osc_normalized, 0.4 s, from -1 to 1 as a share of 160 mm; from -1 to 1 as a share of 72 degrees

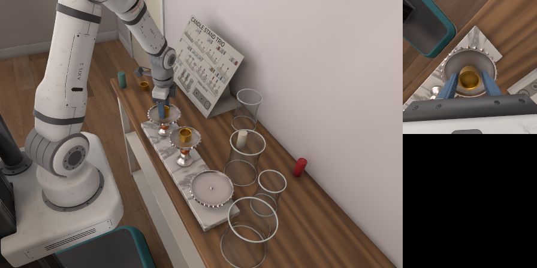R 417 213 138, 0 1 -100, 61 79 0, 50. Base. Camera 117 -595 865, 36 62 -70, 89 -45 6

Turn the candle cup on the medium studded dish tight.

[0.000, 0.001, 0.003, 0.000, 0.000, 0.003, 0.34, 0.000, 0.000, 0.000]
